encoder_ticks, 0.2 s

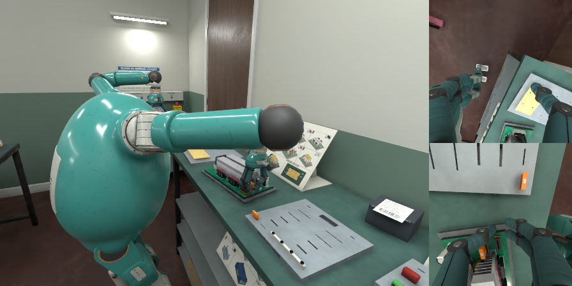R joints 89 87 -80 124 -84 77 60, 379 -292 78, -3 1 -100, -100 9 3, 14, tips 0 -16 146, 12 15 147, -12 15 146. L joints 109 123 -81 132 -66 94 42, 267 403 220, -1 0 -100, 99 15 -1, 105, tips 0 62 145, 12 -61 147, -12 -61 147. Torso joints 465. Base. Camera -145 -787 482, 54 78 -31, 83 -56 2
3059,3041,1137,3453,1090,2924,2733,14,0,-16,146,12,15,147,-12,15,146,3289,3447,1129,3554,1298,3120,2528,105,0,62,145,12,-61,147,-12,-61,147,465,0,0,2048

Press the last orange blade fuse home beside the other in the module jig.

3019,3153,1136,3515,1078,2885,2714,14,0,-16,146,12,15,147,-12,15,146,3288,3446,1128,3553,1297,3120,2528,106,0,61,145,12,-61,147,-12,-61,147,465,0,0,2048
